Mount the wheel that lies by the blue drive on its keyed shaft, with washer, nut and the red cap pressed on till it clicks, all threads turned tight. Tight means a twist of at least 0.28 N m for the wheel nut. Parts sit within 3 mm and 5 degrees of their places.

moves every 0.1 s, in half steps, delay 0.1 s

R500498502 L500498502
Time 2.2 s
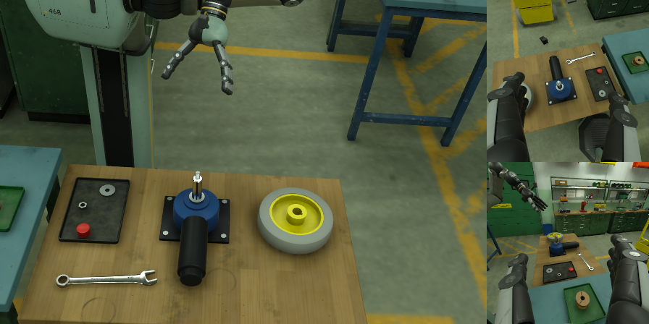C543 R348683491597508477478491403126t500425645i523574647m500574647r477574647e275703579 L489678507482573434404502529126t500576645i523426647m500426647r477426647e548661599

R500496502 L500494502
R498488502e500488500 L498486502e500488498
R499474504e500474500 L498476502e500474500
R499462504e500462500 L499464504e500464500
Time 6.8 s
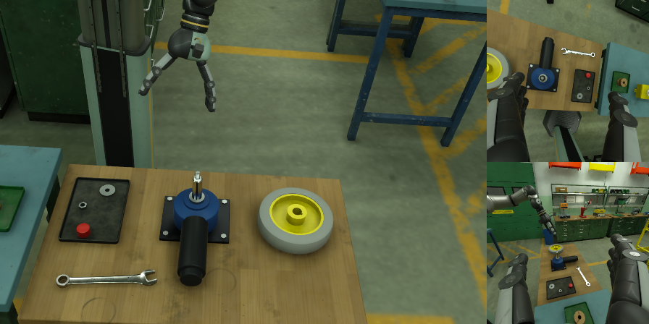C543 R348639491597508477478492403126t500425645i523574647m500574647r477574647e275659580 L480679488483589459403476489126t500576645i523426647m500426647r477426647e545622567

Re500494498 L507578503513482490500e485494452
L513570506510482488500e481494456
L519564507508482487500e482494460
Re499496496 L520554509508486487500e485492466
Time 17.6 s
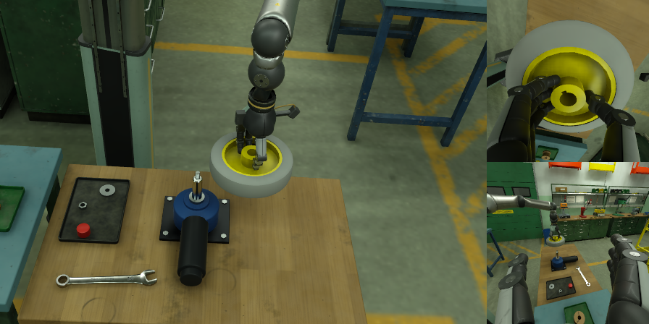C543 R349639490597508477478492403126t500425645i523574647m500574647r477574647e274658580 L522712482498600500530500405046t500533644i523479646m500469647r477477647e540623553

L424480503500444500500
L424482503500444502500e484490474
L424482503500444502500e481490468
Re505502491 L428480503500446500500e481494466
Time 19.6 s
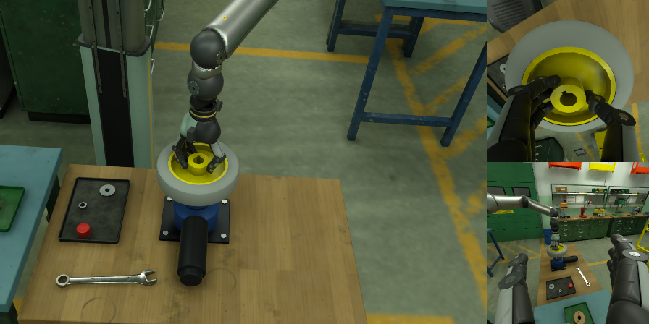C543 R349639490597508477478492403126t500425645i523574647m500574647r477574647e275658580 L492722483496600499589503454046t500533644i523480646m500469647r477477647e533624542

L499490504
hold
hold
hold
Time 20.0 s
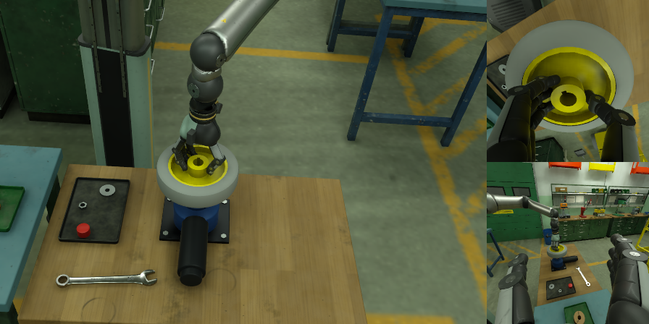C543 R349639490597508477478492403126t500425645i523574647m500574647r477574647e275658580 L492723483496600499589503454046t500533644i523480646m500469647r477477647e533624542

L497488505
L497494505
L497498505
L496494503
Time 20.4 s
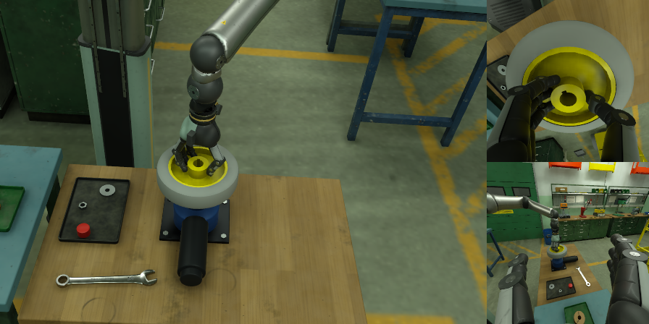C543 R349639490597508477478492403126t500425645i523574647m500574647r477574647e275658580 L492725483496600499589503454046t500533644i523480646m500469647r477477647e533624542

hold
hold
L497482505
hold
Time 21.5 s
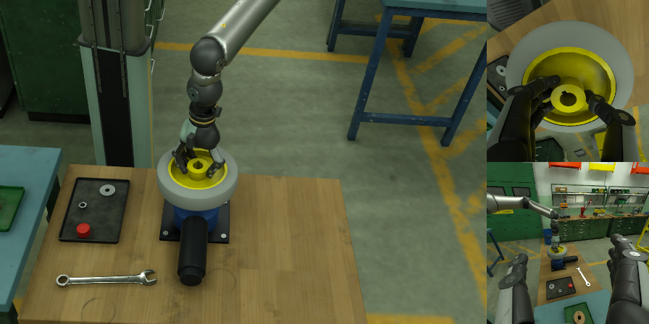C543 R349639490597508477478492403126t500425645i523574647m500574647r477574647e275658580 L492726483496600499589503454046t500533644i523480646m500469647r477477647e533625541

L498516502
L498524502
L498522502
L498514502
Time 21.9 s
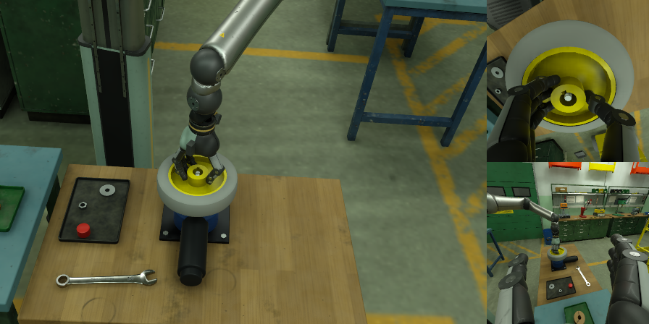C543 R349639490597508477478492403126t500425645i523574647m500574647r477574647e275658580 L492733483496600499589503454046t500533644i523480646m500469647r477477647e532627540

L498508502
L498502502
L498496502
L498490502
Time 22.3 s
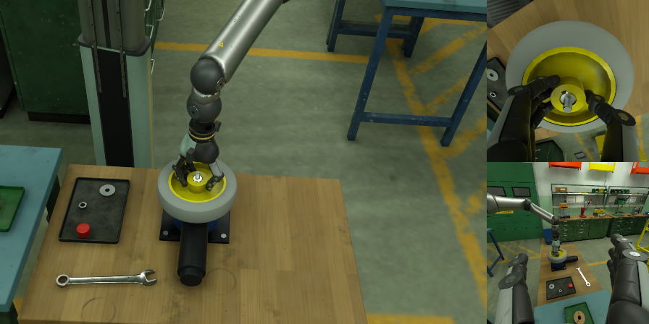C543 R349639490597508477478492403126t500425645i523574647m500574647r477574647e275658580 L492738483496600499589503454046t500533644i523480646m500469647r477477647e531629539

hold
hold
hold
L498500502t500485497i500508498m500508499r500509498
L498498502t500501500i500501500m500501500r500501500
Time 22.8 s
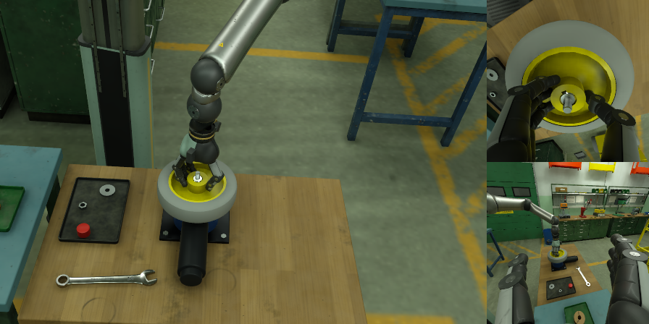C543 R349639490597508477478492403126t500425645i523574647m500574647r477574647e275658580 L492738483496600499589503454046t500533644i523480646m500469647r477477647e531629539

L498496502i500499500m500499500r500499500
hold
Lt500500499i500499500m500499500r500499500
L498494502i500499500m500499500r500499500
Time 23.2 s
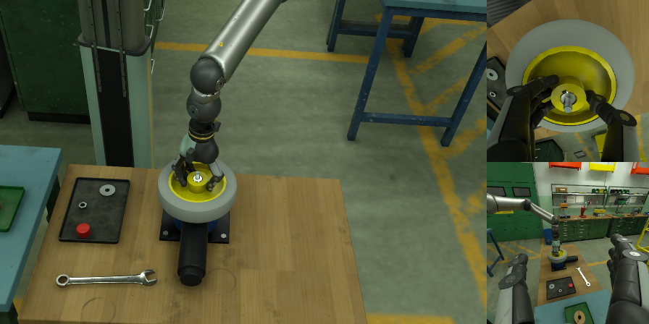C543 R348639491597508477478492403126t500425645i523574647m500574647r477574647e275658580 L492737483496600498589503454050t500536645i523477647m500468647r477476647e531629538

L499478504502500498500t500504500i500496500m500495500r500495500
L501462506501500496500t500509500i500488499m500492499r500489499
L501456508501500496500t500512500i500480498m500490499r500484499
L499456508501500496500t500508500i500484499m500494499e500480498
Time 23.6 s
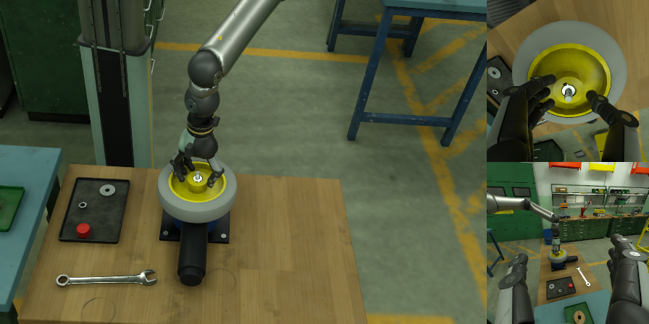C543 R348639490597508477478492403126t500425645i523574647m500574647r477574647e275658580 L491732482497600498589502454060t500540644i523470647m500462647r477469647e531628539

L499462506501500496500t500503501i500492500m500498500
L499470504t500499501r500497500
L499480504502500498500t500498500
L500486502t500497500
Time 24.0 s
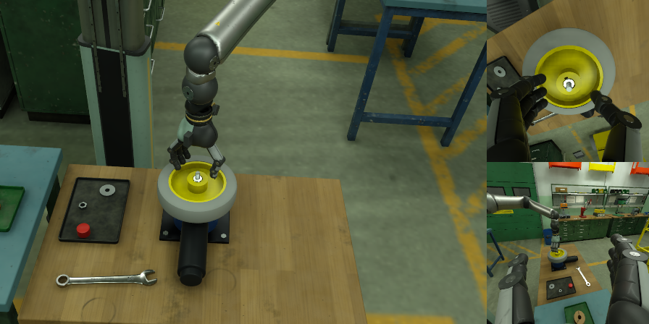C543 R348639491597508477478492403126t500425645i523574647m500574647r477574647e275658580 L491725483500600499589500454069t500545645i523458646m500459647r477459647e531624539

L500492502i500501500
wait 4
L500498502
L502500502
hold
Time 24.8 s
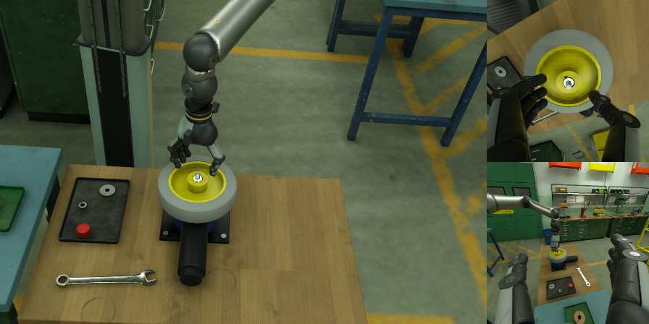C543 R348639491597508477478492403126t500425645i523574647m500574647r477574647e275658580 L491723483500600500589500454066t500543645i523459646m500459647r477459647e531624539

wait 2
Lt500501501i500497501m500498501r500497500
Lt500510503i500486501m500491502r500486501
Lt500521503i500464498m500479502r500460496
Lt500529500i500453490m500473500r500449488
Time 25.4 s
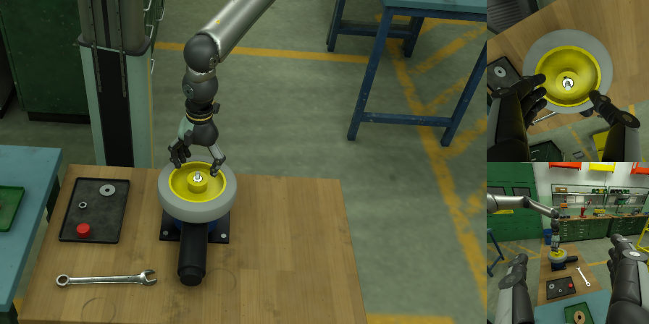C543 R348639491597508477478492403126t500425645i523574647m500574647r477574647e275658580 L492724483500600500589500454071t500545646i523455647m500456648r477456647e531624539

Lt500522499i500454483m500476498r500458485
Lt500513498i500474487r500476487
Lt500509497i500485489r500487490
Lt500505498r500492494
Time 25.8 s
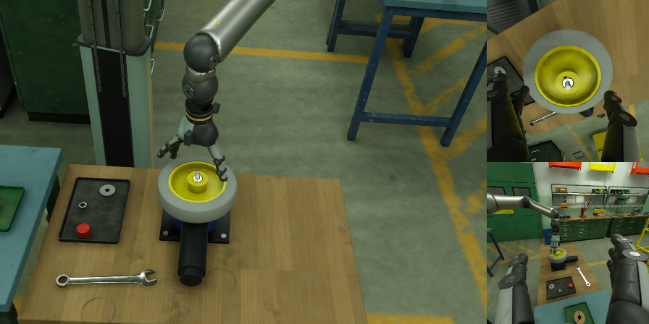C543 R348639491597508477478492403126t500425645i523574647m500574647r477574647e275658580 L492724483500600500589500454125t500571647i523403634m500428647r477405635e531624539

hold
L491492505500508500500t500498499m500503500
L473480510498522498500t500494500m500507500
L454482515489536496500t500490500m500509500
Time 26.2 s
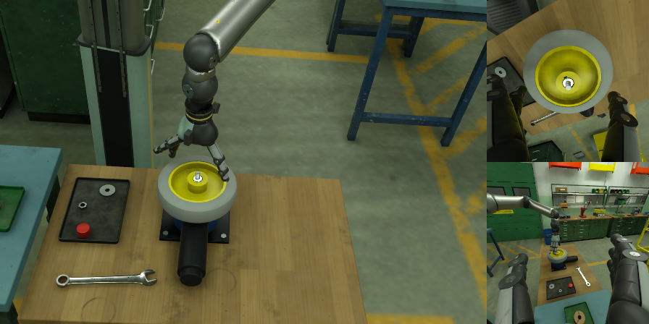C543 R348639490597508477478492403126t500425645i523574647m500574647r477574647e275658580 L491723483500600500588500452126t500575645i523401632m500427647r477397629e531624539

L438500521483550492500t500489500m500510500
L433516524476556491500t500490499m500510499
L433526524474558490500t500492499m500510499
L433532524476558489500t500494499m500510499
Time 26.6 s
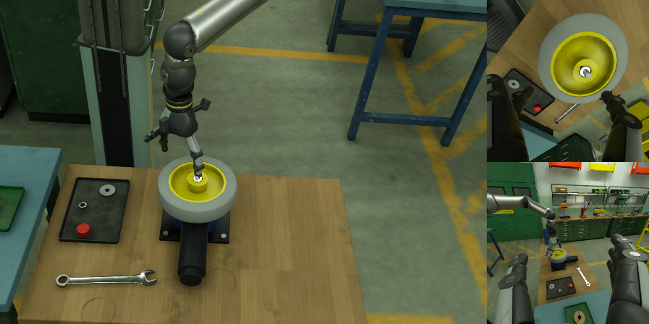C543 R348638491597508477478492403126t500425645i523574647m500574647r477574647e275658580 L479723487503599487566488426105t500563645i523401632m500439647r477397629e531624539

L435536522482558490500t500494500m500510500e477512469
Re501500496 L435538522490560489500t500494500m500511499e468512462
L434538518498562488500t500492500m500512495e461514455
L434544520500562488500t500491500m500512490
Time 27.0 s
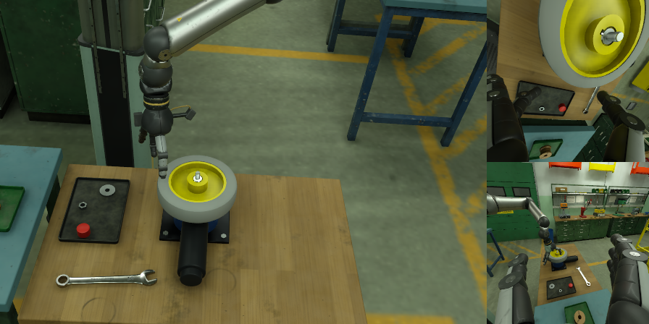C543 R348639491597508477478492403126t500425645i523574647m500574647r477574647e275659579 L464731492501596472526473407087t500556645i523401632m500452646r477397629e527628533

L436548522500562488500t500491500m500508492
L438546519502562490500t500491497m500504493
L440546517506562489500t500491494m500504494
L442548517514560488500t500491491m500503495
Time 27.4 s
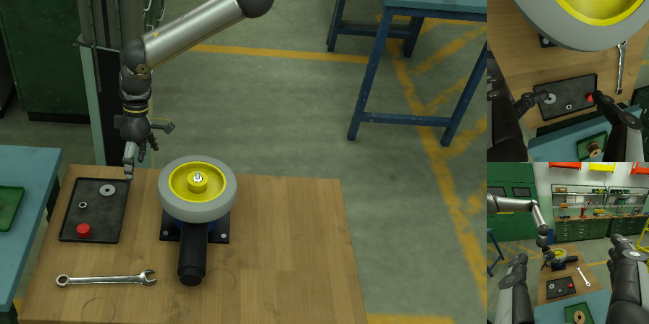C543 R348639491597508477478492403126t500425645i523574647m500574647r477574647e275658580 L450741496497596473479474406065t500547645i523401632m500464637r477397629e516632524

L447546514521558489500t500492490e424514453
L451546511523554489500t500496493
L457544508523550491500t500498495
L463542510521546493500t500499496
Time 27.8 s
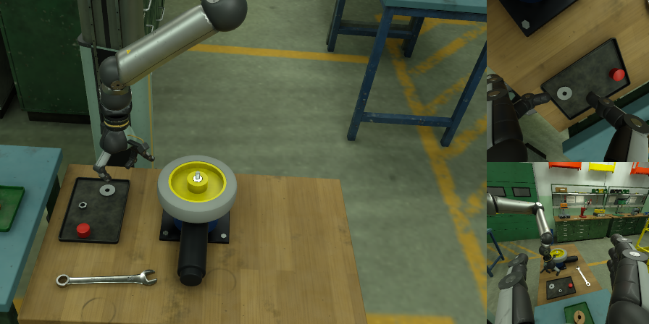C543 R348639490597508477478492403126t500425645i523574647m500574647r477574647e275658580 L437752499497599488438488422051t500536635i523401632m500467632r477397629e501636514

L473536508513538494500t500499501m500503499
L481534507508528497500t500496502i500499499m500509497r500503502
L487530506504514499500t500500499i500496497m500499500r500501500
L492522503500506500500t500500498m500497501r500499499
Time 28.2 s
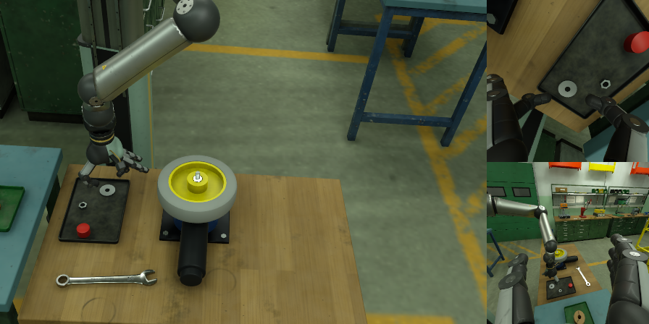C543 R348639491597508477478492403126t500425645i523574647m500574647r477574647e275658580 L430761502500600500418500443047t500535632i523401632m500470631r477398630e488640510

L498514502
L498508502
hold
hold
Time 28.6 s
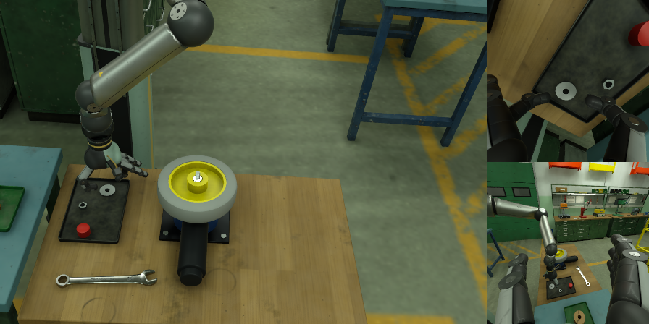C543 R348639491597508477478492403126t500425645i523574647m500574647r477574647e275658580 L429765502500600500416500445049t500534630i523398629m500467632r477397629e486643510

hold
hold
L502500500
L504500499
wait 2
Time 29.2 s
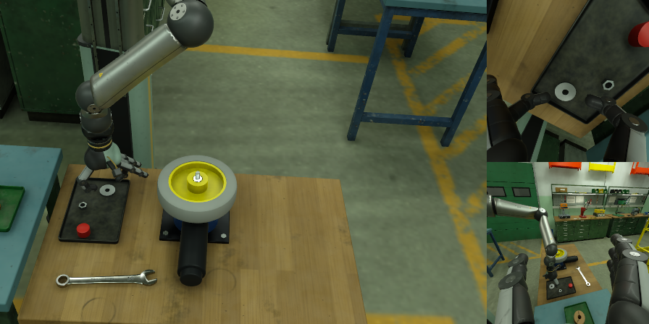C543 R348639491597508477478492403126t500425645i523574647m500574647r477574647e275658580 L429765502500600500416500445049t500535630i523397629m500467632r477397629e486643510

hold
L500514512500498500500
L497532521
L497538519500498500500
L499534508500498502500
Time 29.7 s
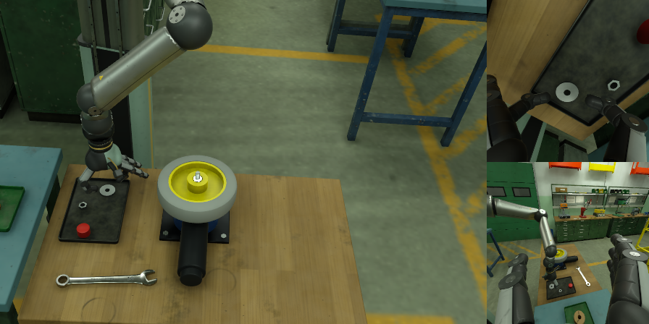C543 R348639491597508477478492403126t500425645i523574647m500574647r477574647e275658580 L429769504500600500417500445049t500535630i523397629m500467632r477397629e485646510

L501526504
L500516502
hold
hold
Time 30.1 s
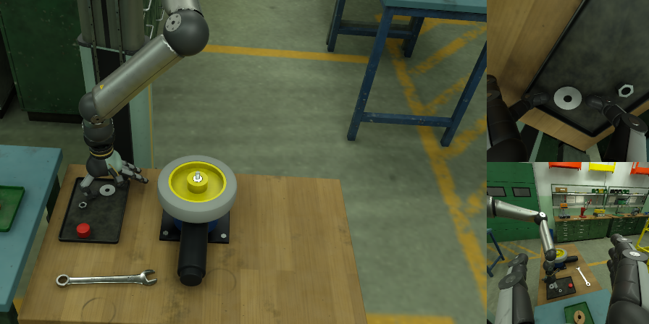C543 R348639491597508477478492403126t500425645i523574647m500574647r477574647e275658580 L428775505500600500417500444049t500534630i523397629m500467632r477397629e483650511

Lt500499499m500502499
Lt500495499m500505499
hold
hold
Lm500505500
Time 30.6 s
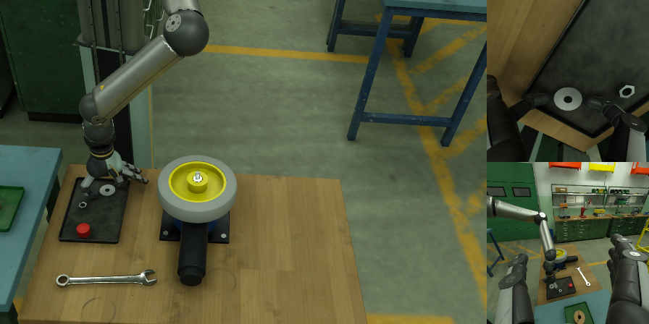C543 R348639491597508477478492403126t500425645i523574647m500574647r477574647e275658580 L429775505500600500417500444043t500532629i523397629m500470631r477397629e483650511

Lt500495500m500505500
Lt500494500m500505500
Lt500499500m500501500
Lt500498499i500502502m500504498r500503502
Lt500498498i500506505m500507497r500506505
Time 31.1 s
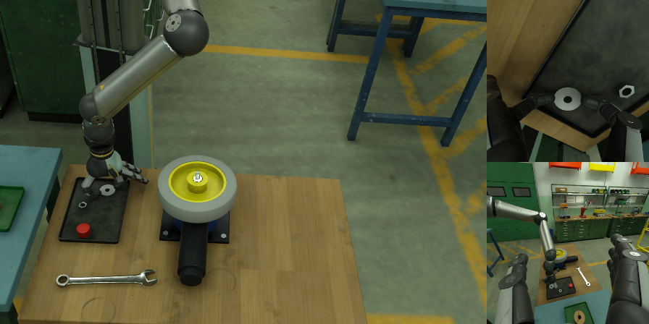C543 R348638491597507477478492403126t500425645i523574647m500574647r477574647e275658580 L429775505500600500417500444036t500528630i523397629m500474632r477397629e483650511

Lr500506505
L501492504t500497499i500506505r500506505
L501484504i500506505r500506505
L502478502i500506505m500504499r500507505
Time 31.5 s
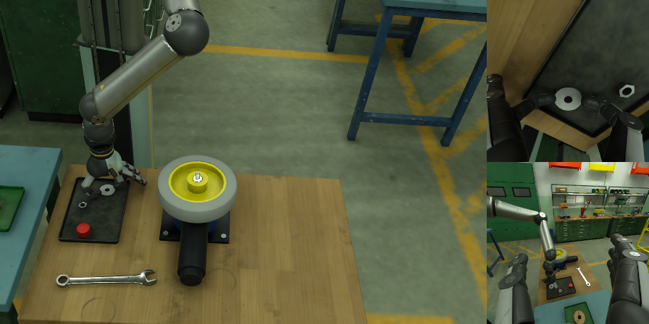C543 R348639491597508477478492403126t500425645i523574647m500574647r477574647e275658580 L429775505500600500417500444035t500528629i523403634m500475630r477403634e484649511

L502474500t500498499i500504503m500502499r500507504
L500472502i500500499r500503502
L500472502i500498498r500502501
L502478502t500497499i500496497m500504499e497484494
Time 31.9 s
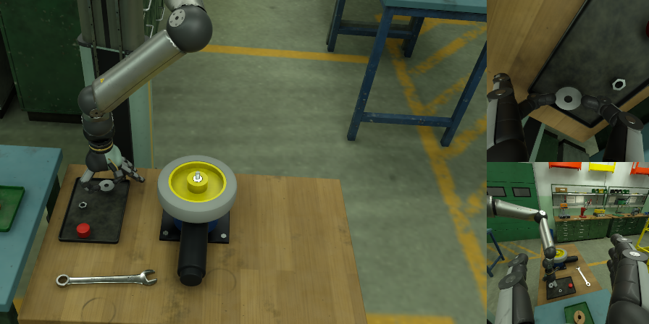C543 R348639491597507477478492403126t500425645i523574647m500574647r477574647e275658580 L429769505499600500417500444035t500528629i523409639m500475630r477411639e485646510

L502486502i500496497
L500492502t500496499m500505499r500502501
Li500499499m500506498r500503502
Lm500505498r500504502
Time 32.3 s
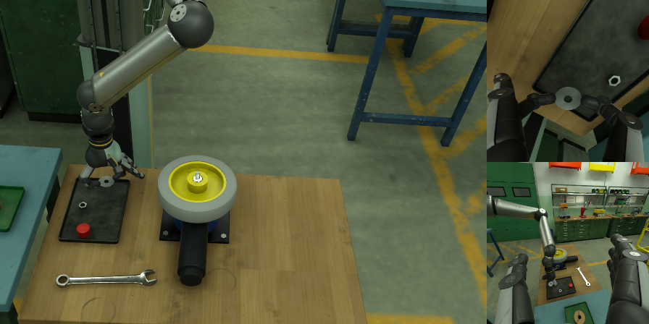C543 R348639491597508477478492403126t500425645i523574647m500574647r477574647e275658580 L429766505500600500417500444035t500528629i523408638m500475631r477412639e486644510

Lt500498499i500498498m500504499r500501501
L502494502500498500500i500495497r500498499
L510466500496484501500r500496498
L522436499490470503500i500494496
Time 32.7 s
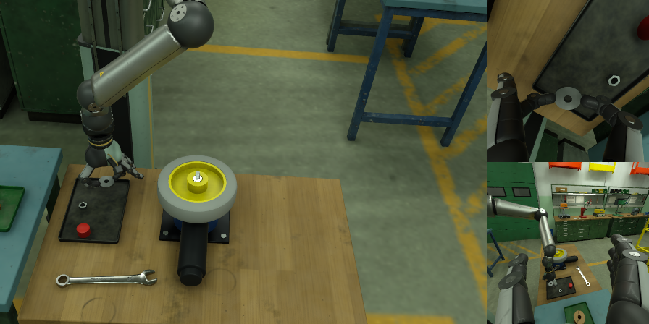C543 R348639491597508477478492403126t500425645i523574647m500574647r477574647e275658580 L429766505500600500418500443035t500528629i523411640m500475631r477413641e486644510

L542422494479456509500
L561422489470444513500
L579424484470438513500
L592428478477434511500t500497499m500504498r500499499
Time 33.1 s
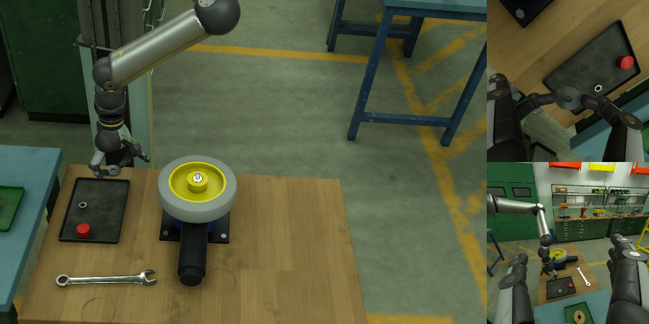C543 R348639491597507477478492403126t500425645i523574647m500574647r477574647e275659580 L437751502496599485440486421034t500528629i523406636m500475631r477411639e503636515

L599434473488432512500m500505498r500501500
L604440468496430511500t500496499i500501500m500506498r500502501e575466566
L604448468505432509500m500507497r500504502e553464555
L599456469515438508500i500501501r500504503e536472541
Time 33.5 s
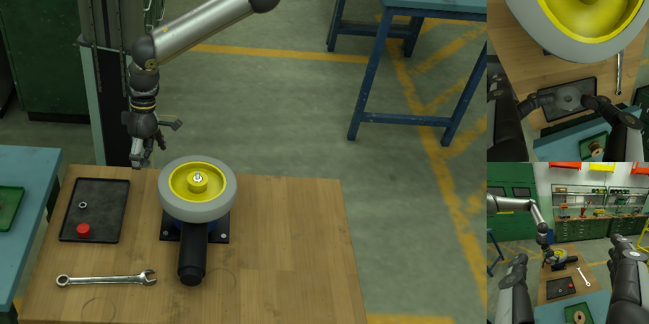C543 R348638491597508477478492403126t500425645i523574647m500574647r477574647e275659580 L459736495499596473488473404034t500528629i523406637m500475631r477412639e524629530

L592464468525442506500t500496498r500504503
L581474474533450505500i500498499r500504502
L571478475531456503500
L560484479523464503500
